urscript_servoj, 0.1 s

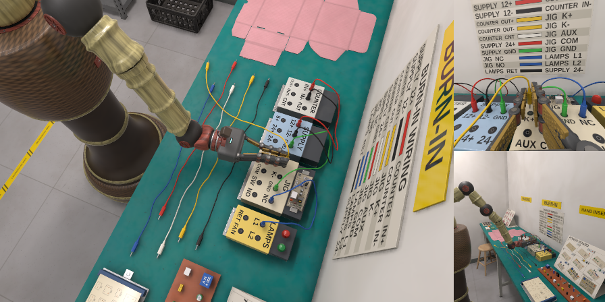R joints 24 57 75 24 163 64 7, 796 -265 106, 99 -16 -4, -16 -99 0, 10. Torso joints 406. Base. Camera 711 -588 895, -8 38 -92, 99 11 -5
servoj([0.4226, 0.9879, 1.3121, 0.4119, 2.8515, 1.1183, 0.1174])
rq_move(236)
set_torso([0.406])
set_base([0.000, 0.000, 0.0000])

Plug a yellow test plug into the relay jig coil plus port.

rq_move(255)
